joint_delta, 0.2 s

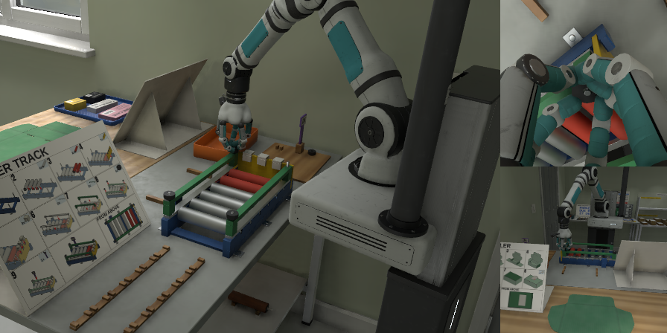R joints 18 38 97 0 44 155, 597 -173 118, 0 0 -100, -99 -12 0, 21, tips 0 -16 144, 9 -14 143, 16 -6 138, 10 19 139, -17 7 142. Torso joints 692. Base. Camera -289 1046 756, 51 -75 -42, -81 -58 7

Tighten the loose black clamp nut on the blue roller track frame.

R503493506500501621498t503525482i482528479m464508488r485460481l538473474 B500500500
